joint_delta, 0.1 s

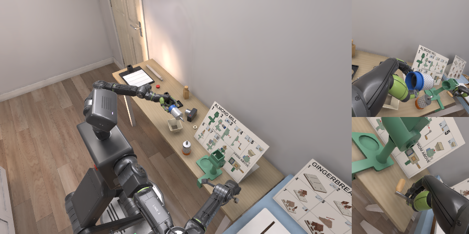R joints 36 94 -49 107 79 -39 1, 431 -472 81, 4 -16 -99, 96 28 -1, 0, tips 11 38 124, 22 53 125, 2 54 124, -10 43 56, -22 42 51. L joints 59 67 -63 121 77 -22 79, 470 102 229, 0 -93 -37, -100 -1 1, 45, tips 15 -15 124, 23 -77 125, 6 -74 125, -10 -43 56, -22 -42 51. Torso joints 357. Base. Camera -35 -654 1166, 38 54 -75, 81 -58 0

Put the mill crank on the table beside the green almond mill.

R491504486494512536480500t506531486i498485493m503485492r500500500l501499501 L500500500500501501500485t503467491i499518496m500516496r500501500l501500500 B500500500
